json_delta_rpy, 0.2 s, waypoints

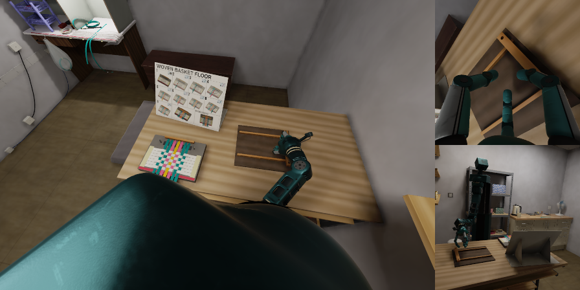R 612 113 87, 53 34 -78, -48 -63 -60, 41, tips 0 -28 153, 25 14 153, -25 14 152. Base. Head 44 58. Camera 79 48 766, 38 37 -85, 70 -71 0

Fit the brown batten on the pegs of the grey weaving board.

{"arm": {"position": {"x": 37.1, "y": -14.7, "z": 0.2}, "rotation": {"roll": 3.4, "pitch": -1.4, "yaw": -6.8}, "grip": 0.28, "thumb": {"thumb_x": 0.0, "thumb_y": 0.2, "thumb_z": 0.0}, "index": {"index_x": -0.2, "index_y": -0.8, "index_z": -0.1}, "middle": {"middle_x": 0.2, "middle_y": -0.3, "middle_z": -0.1}}, "base": {"forward": 0.3, "left": -0.1, "turn_left": 0.0}}
